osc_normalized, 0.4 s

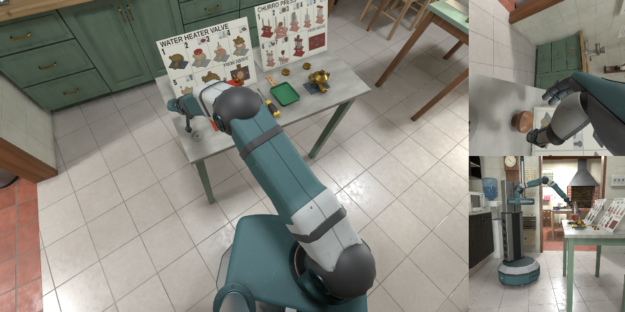R 574 536 883, 51 -7 -86, 14 99 0, 61, tips 15 9 125, 24 84 126, 6 85 125. Base. Head 12 62. Camera 3 187 1641, 46 10 -88, 21 -98 0

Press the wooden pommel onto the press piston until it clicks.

[0.062, -0.003, -0.097, -0.005, 0.004, -0.013, -0.27, 0.000, 0.000, 0.000, 0.000, 0.000, 0.000, 0.000, 0.000, 0.000, 0.000, 0.000, 0.000, 0.000, 0.000]
